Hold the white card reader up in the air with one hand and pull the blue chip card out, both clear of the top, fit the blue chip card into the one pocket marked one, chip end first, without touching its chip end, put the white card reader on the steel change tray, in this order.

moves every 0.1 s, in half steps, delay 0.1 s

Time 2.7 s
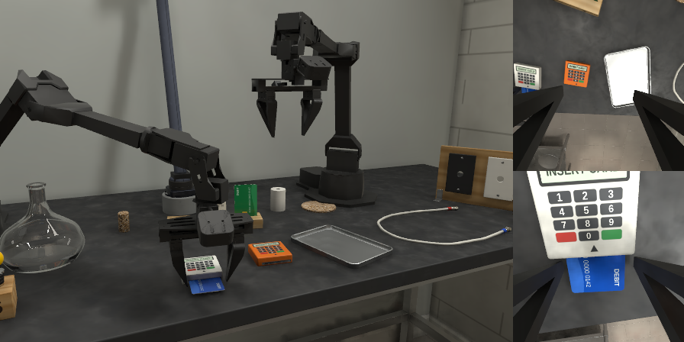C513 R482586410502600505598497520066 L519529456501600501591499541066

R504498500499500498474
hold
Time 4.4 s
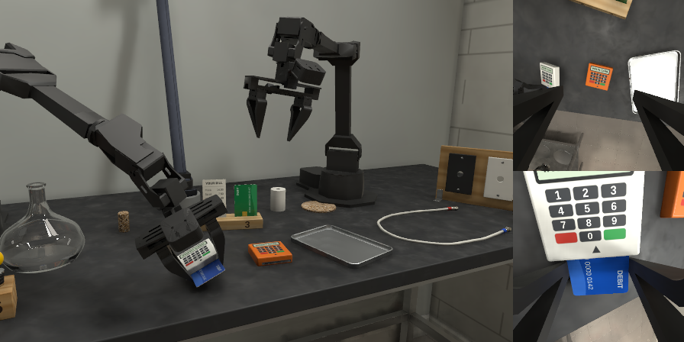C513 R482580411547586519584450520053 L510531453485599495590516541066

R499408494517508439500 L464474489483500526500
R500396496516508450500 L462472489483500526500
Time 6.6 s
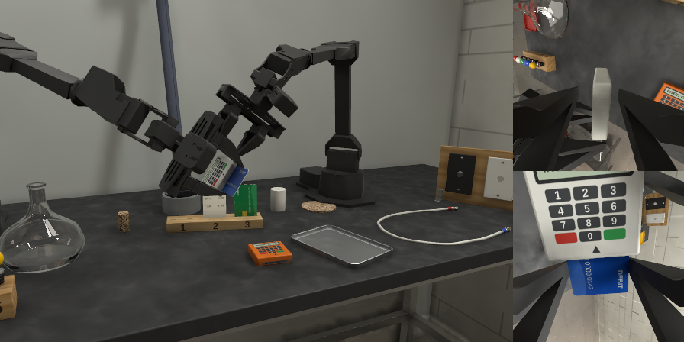C513 R493544427574554540552416516053 L486540446449581472571558540036

L475520485
hold
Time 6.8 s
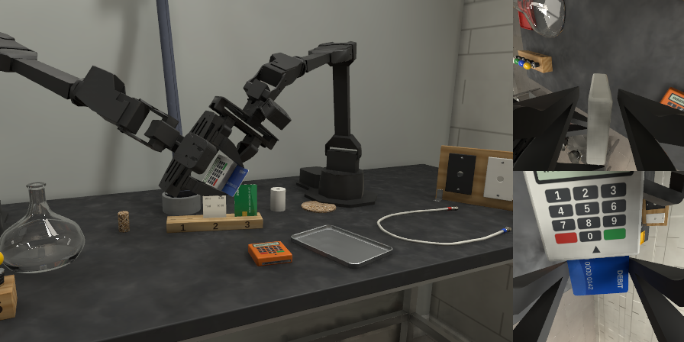C513 R493544427574554540552416516053 L483544444449581472570558541036

hold
L495490498496500502464
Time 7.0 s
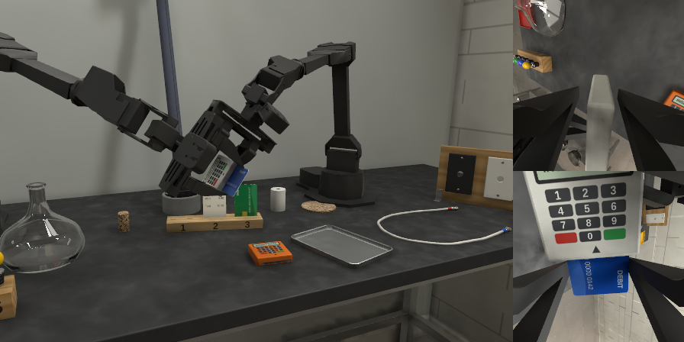C513 R493544427574554540552416516053 L482545444449581472570558541036

L495488498
hold
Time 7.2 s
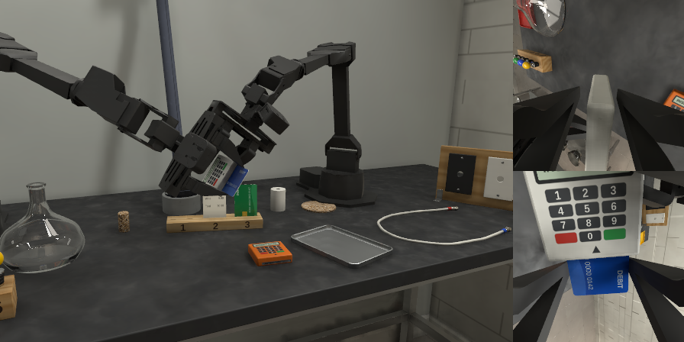C513 R493544427574554540552416516053 L482545444449581472570558541030

hold
hold
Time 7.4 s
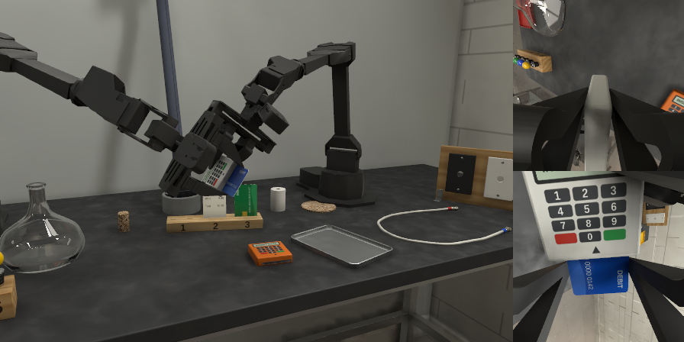C513 R493544427574554540552416516053 L482545444449581471570558541018

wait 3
R506478499499500494513
hold
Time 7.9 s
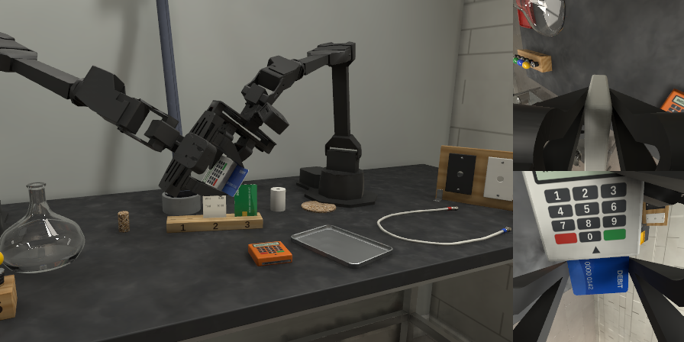C513 R493544427574554540552416516053 L482545444449581471570558541017

hold
R504478500
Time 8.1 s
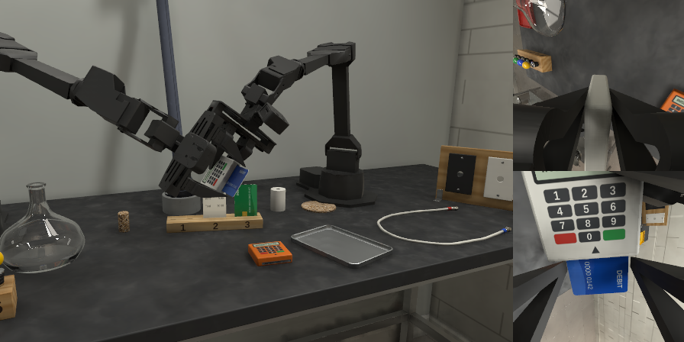C513 R493544427574553540552416516065 L482545444449581471570558541017

R489462492497500493500
R460434477491498491500
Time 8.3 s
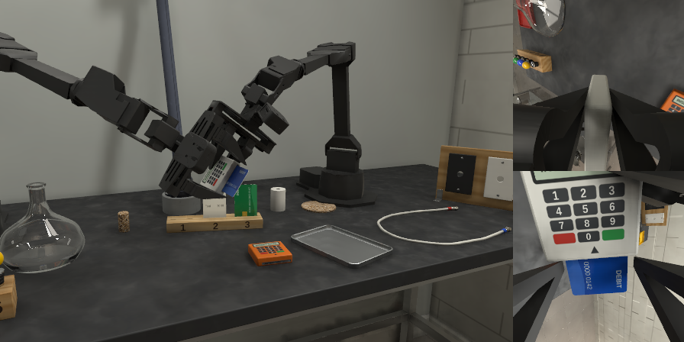C513 R493544427574553541552416516066 L482545444449581471570558541017

R429406463479488484500
R404384453461474474500
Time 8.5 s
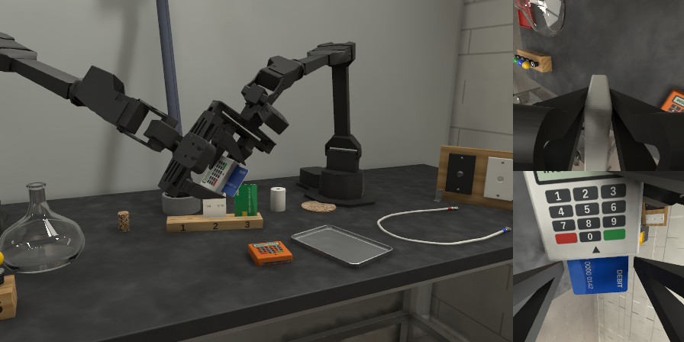C513 R492544427574554541552416516066 L482545444449581472570558541017

R394378455443462469500 L497482499487510502500
R393378467429452472500 L500472500470528503500
